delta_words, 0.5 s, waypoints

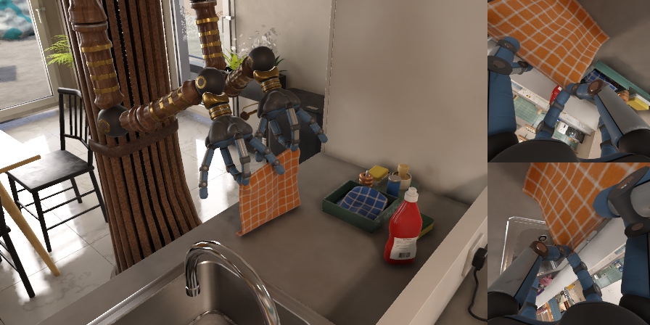R -15 573 943, 30 79 -54, 38 -61 -69, 0, tips 0 -9 175, 115 0 177, 1 7 175, -116 0 177. L 129 556 1101, 30 79 -54, -39 61 69, 0, tips 0 7 176, 115 0 177, 1 -8 175, -115 0 177. Base. Camera 1686, -1 48 88, 100 3 0

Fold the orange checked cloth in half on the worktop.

R right 27 down 34 near 25 tipaway 0t500513492i500500500m499481486r499500499 L right 27 down 33 near 26 tipaway 0t500486491m499521485r499500500 B500500500
